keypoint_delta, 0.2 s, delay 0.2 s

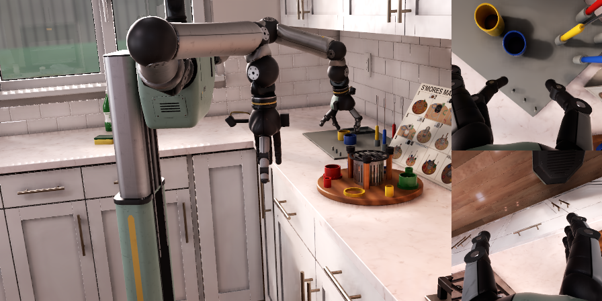R 76 380 1257, 0 100 0, 15 0 99, 126, tips 0 -75 145, 23 74 147, 0 74 147, -23 74 147. L 439 478 2043, 18 96 22, 71 3 -70, 65, tips 0 42 145, 23 -103 129, 0 -40 146, -23 -102 129. Base. Camera 573, -2 26 97, 100 7 0

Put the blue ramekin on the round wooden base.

R500500500500500500500500500t500500500i500500500m500500500r500500500 L531520568505499520475499497t500500500i500500500m500499500r500500500 B500500500
